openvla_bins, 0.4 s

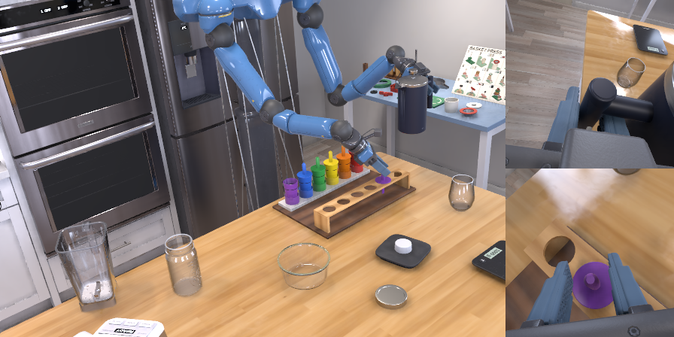R 479 3 1971, 74 61 26, -5 45 -89, 40. L 689 -301 2080, 51 71 -49, -84 28 -47, 24. Base. Camera 1049, -11 -89 -44

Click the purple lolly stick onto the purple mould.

129 138 133 128 128 128 108 128 128 128 128 128 128 0 128 128 128
